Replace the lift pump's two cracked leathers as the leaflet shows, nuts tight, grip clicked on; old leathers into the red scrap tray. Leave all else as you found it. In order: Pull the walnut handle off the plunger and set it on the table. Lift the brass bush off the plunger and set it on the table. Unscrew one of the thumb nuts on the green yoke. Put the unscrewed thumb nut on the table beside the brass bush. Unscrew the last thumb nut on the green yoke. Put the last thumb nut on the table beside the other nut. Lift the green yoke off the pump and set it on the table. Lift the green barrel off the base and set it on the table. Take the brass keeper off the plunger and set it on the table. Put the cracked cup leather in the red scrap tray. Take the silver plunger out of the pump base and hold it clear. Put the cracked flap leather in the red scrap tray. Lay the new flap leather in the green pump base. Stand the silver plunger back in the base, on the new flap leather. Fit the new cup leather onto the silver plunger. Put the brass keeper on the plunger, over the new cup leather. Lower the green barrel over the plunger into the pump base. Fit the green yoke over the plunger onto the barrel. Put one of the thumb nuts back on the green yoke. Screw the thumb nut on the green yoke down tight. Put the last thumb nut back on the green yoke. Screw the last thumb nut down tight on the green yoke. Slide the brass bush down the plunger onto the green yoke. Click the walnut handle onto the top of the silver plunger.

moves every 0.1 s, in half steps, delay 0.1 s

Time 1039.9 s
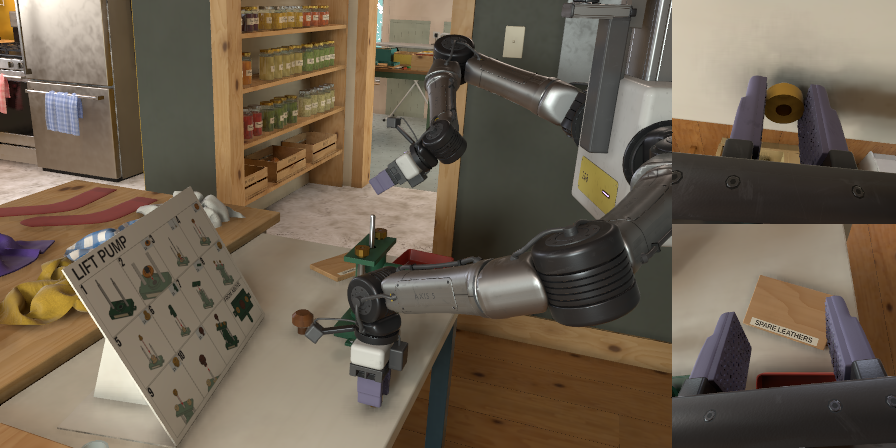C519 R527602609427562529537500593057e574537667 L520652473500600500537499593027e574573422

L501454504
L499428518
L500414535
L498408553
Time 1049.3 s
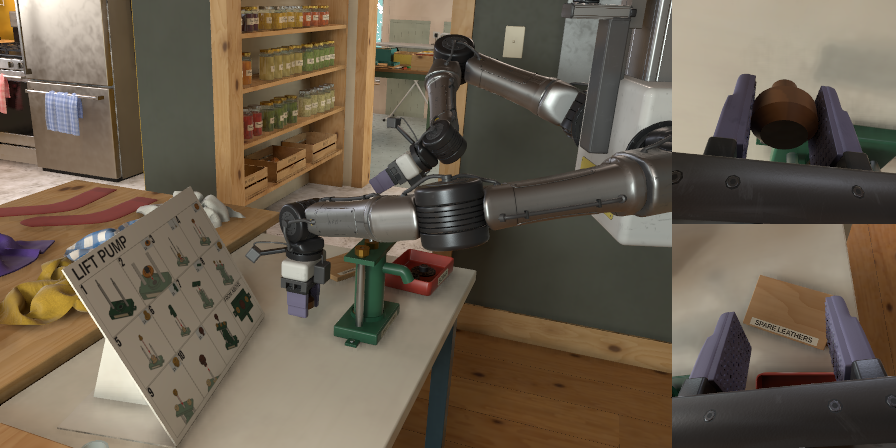C519 R527602609427562529537500593057e574537667 L489641532500600500537500593041e545575476

L526388515
L534390515e500436478
L542392516e504436478
L552396516e506438479
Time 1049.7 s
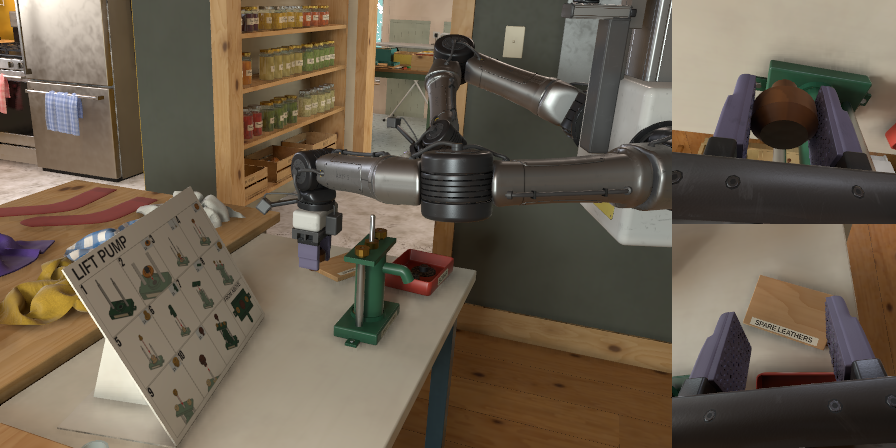C519 R527602609427562529537500593057e574537667 L494617534500600500537500593041e545562471

L561402520e508444481
L570410519e510448481
L576418518e512448480
L577438515e509462485
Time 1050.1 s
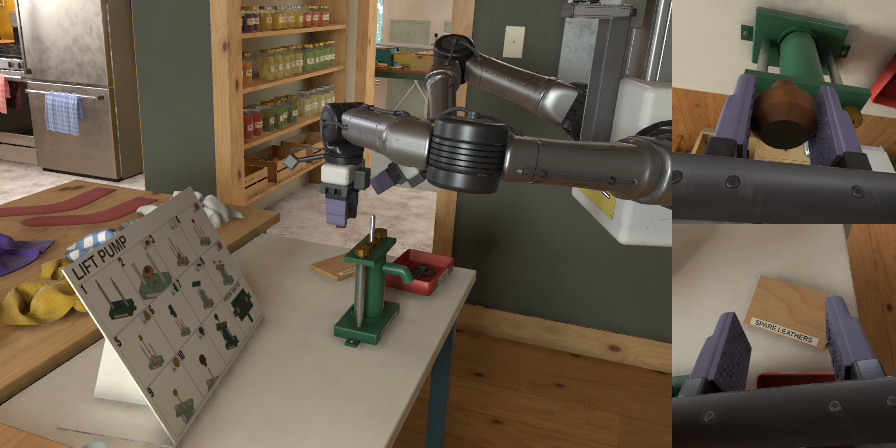C519 R527602609427562529537500593057e574537667 L508598538499600500537500593041e547550467

L571460513e509474483
L549490509e503494493
L526510505e501504496
L508514501
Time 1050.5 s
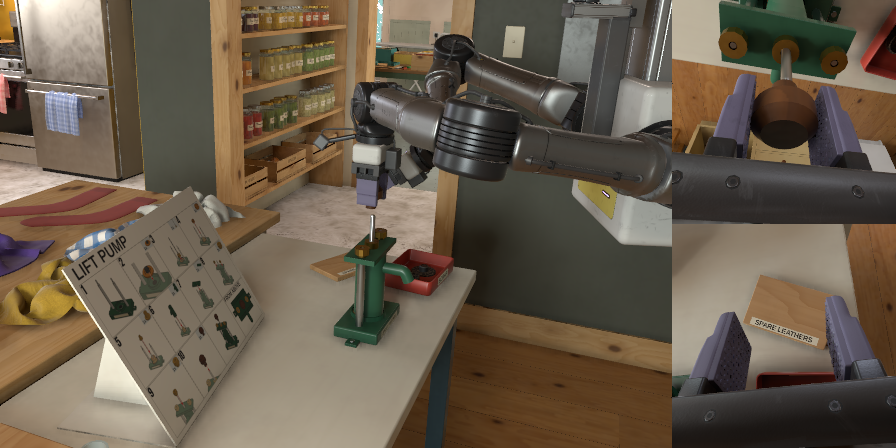C519 R527602609427562529537500593057e574537667 L520591540500600500537500593041e548544464

hold
hold
hold
L502508500
L502516500
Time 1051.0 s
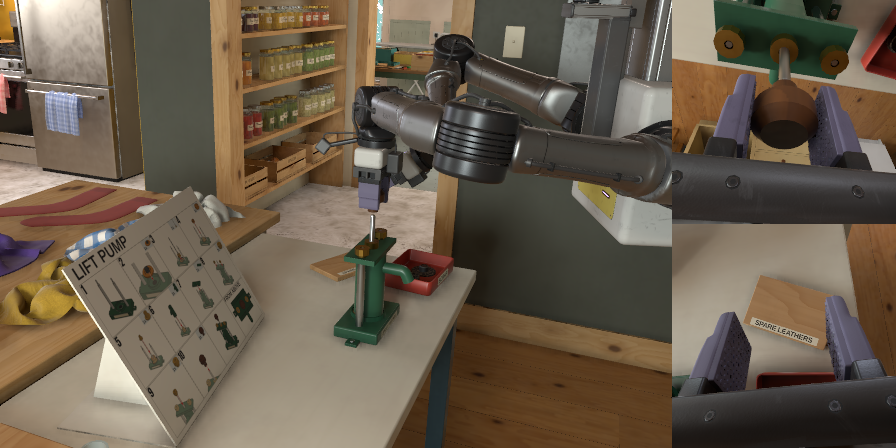C519 R527602609427562529537500593057e574537667 L520592540500600500537500593041e548545463

L500520500
L500518500
L500518500
L500516500
